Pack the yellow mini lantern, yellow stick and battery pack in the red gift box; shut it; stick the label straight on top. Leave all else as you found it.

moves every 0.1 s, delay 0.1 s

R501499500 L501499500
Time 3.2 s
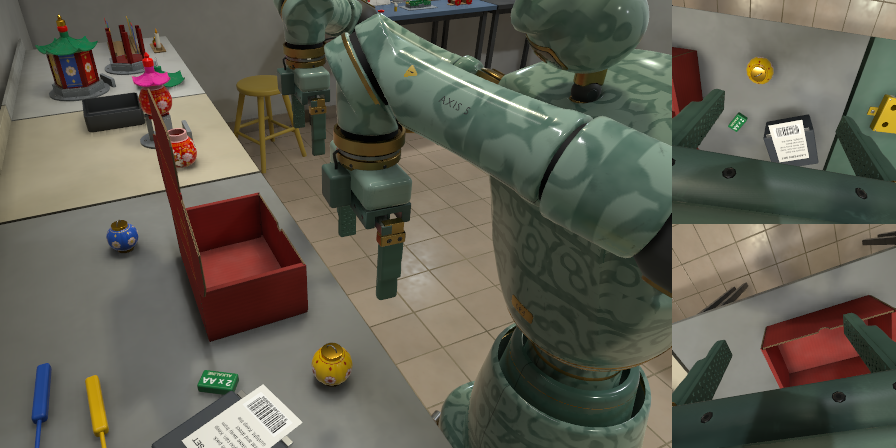C533 R490592460500600501532501405110e512558525 L508589368500600500532500405110e561546320

R501497500 L501497500
R502491501e504491501 L502491500e505487503
R502484501500500501500e507482501 L502484501500500501500e509477506
R503478501e508476500 L503477502e510472508
R502475500e508474498 L502475501e508472509
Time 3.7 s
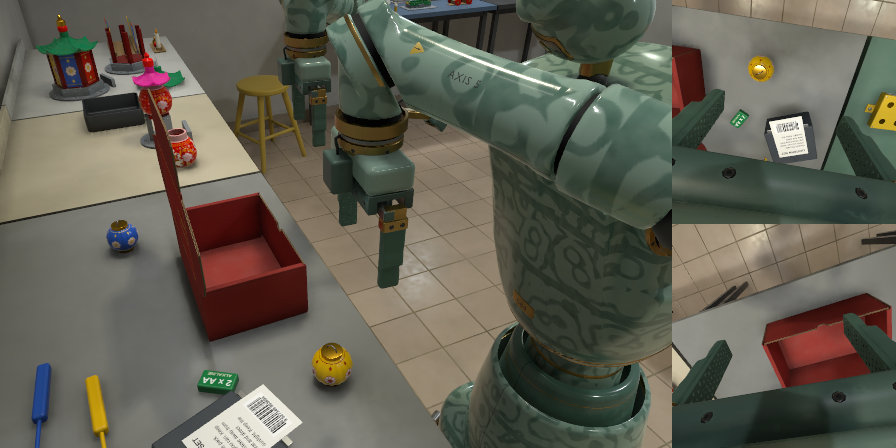C533 R490587460499600501532501405110e513554526 L509583368499600500532500405110e563541322

R500475500e508473498 L501475500e507473509
R500478500e507476499 L501478500e506477507
R501479500e506478499 L500479500e505479506
R501479500e507477499 L500480500e504479507
R501481500e507478499 L501481500e504480506
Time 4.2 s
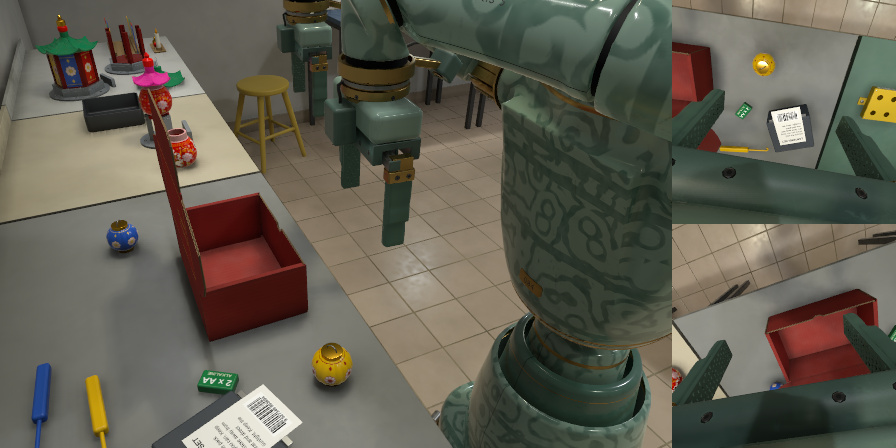C533 R490575460500600501532501405110e517541525 L509571368499600500532500405110e567527326

R500482500e506478500 L501482500e504482505
R500482500e507475499 L500482500e503481505
R500480500e509471499 L500480500e503479506
R500478500e510468498 L500478500e504478507
R500479500e510469498 L500480500e503480506
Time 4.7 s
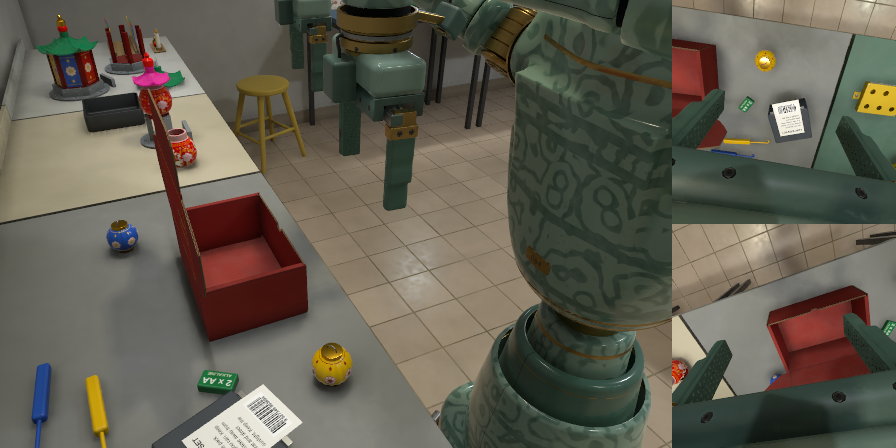C533 R490566460500600501532501405110e521527524 L509561368499600500532500405110e569517329

R500480500e510469498 L500481500e502481506
R500482500e509469497 L499483500500500500500e502482505
R500487500e508472497 L500487500e501485504
R499494500e505482498 L500493500e500491502
L499499500500500499500
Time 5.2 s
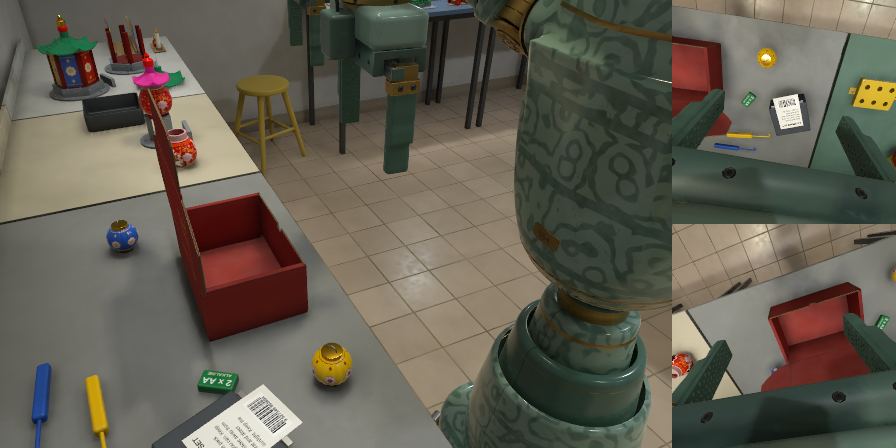C533 R490556460500600501532501405110e526510522 L509552368499600500532500405110e571506332

R500500500500500499500
L500499500
R501498500
hold
L501499500
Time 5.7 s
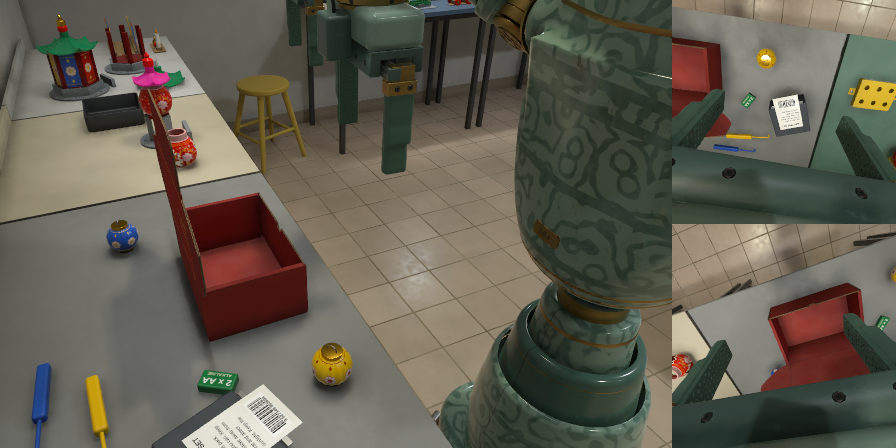C533 R490556460501600501532501405110e526509522 L508552368500600500532500405110e570506332

B503498498
B506495495
B509493493
B511491492
B514489490
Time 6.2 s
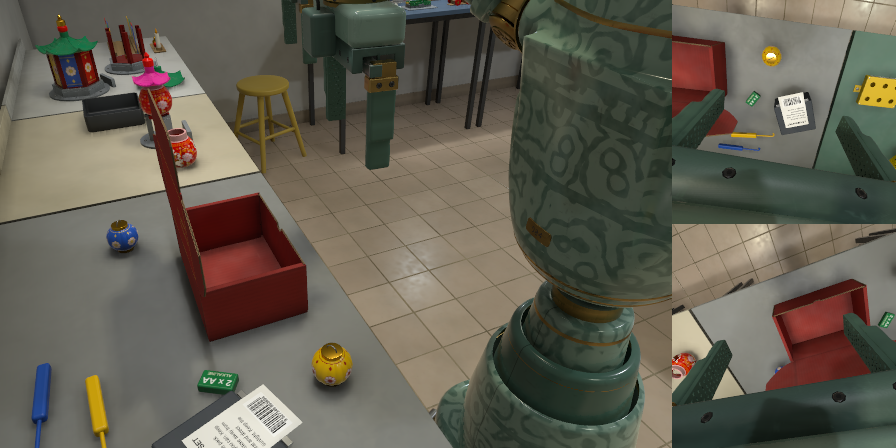C533 R487556463500600501530501405110e525509524 L504552371500600500530500405110e566506334

B516487488
B518486486
B520484484
B522483483
B523482483
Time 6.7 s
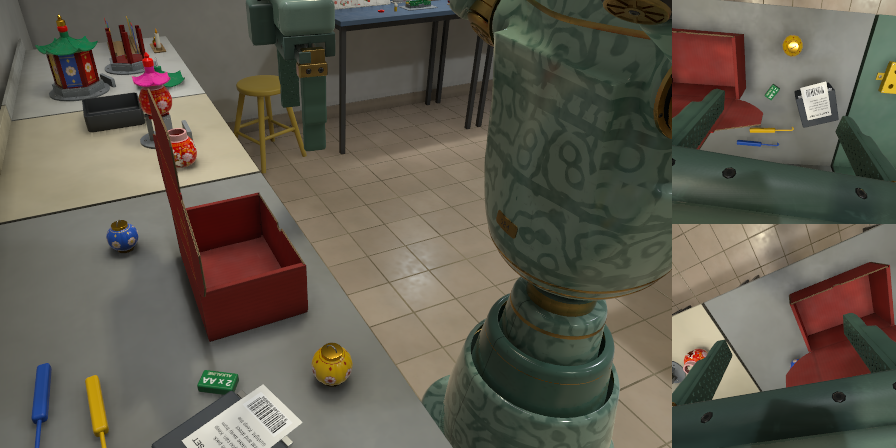C533 R477556474501600501525501403110e518509532 L489552381500600500525500403110e551506341

B523481482
B524480481
B524480481
B524481481
B524481482
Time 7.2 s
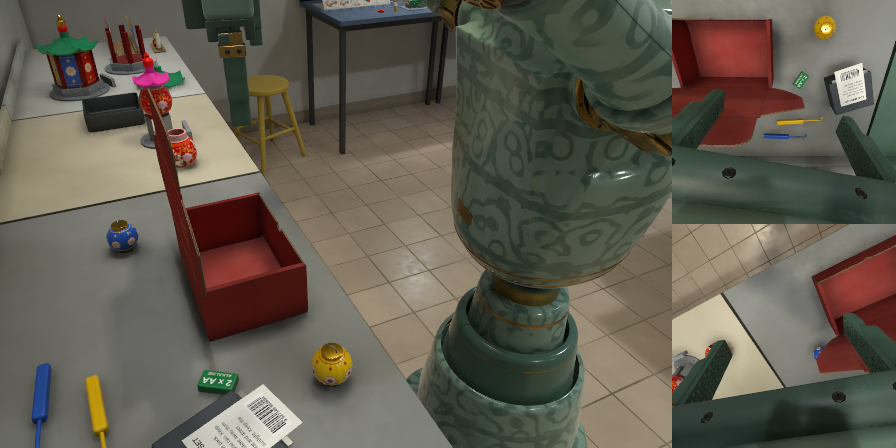C533 R464556491501600501519500402110e510509545 L470552397500600500518500402110e529506352

B524481482
B523482483
B521484484
B519485485
B517486487
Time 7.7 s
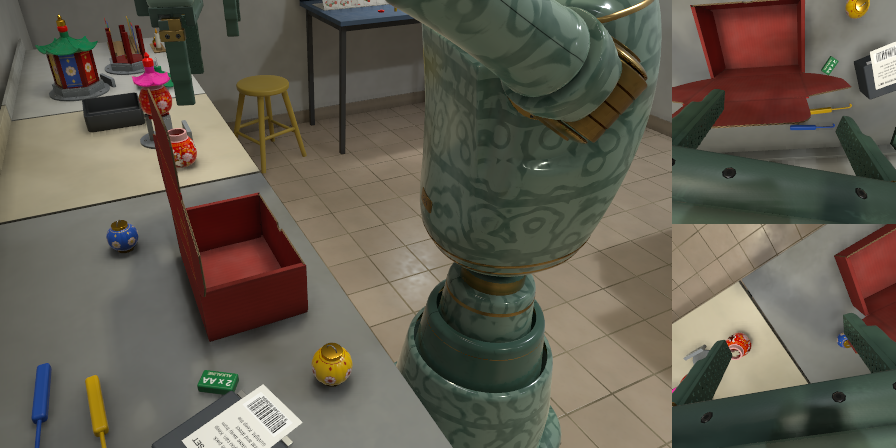C533 R454556505501600501513500401110e503509558 L455552411500600500513500401110e509506364

B515488489
B513490490
B510492492
B507494494
B505496496
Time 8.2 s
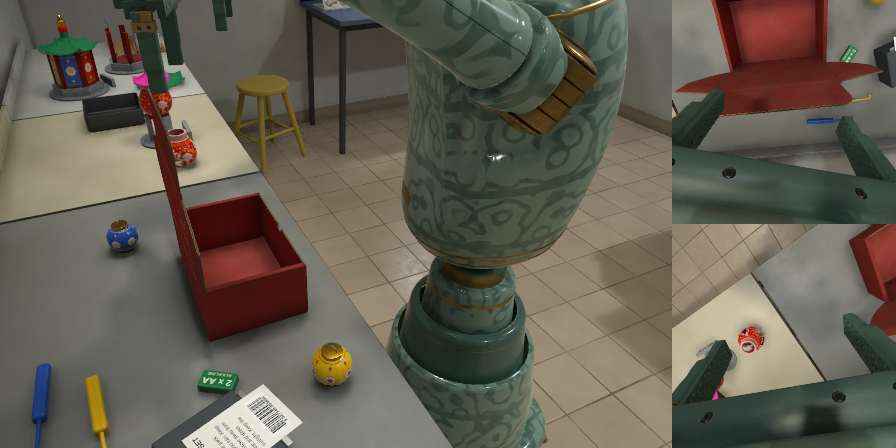C533 R448556515501600501509500400110e499509566 L445552421500600500509500400110e497506372

hold
hold
hold
hold
hold
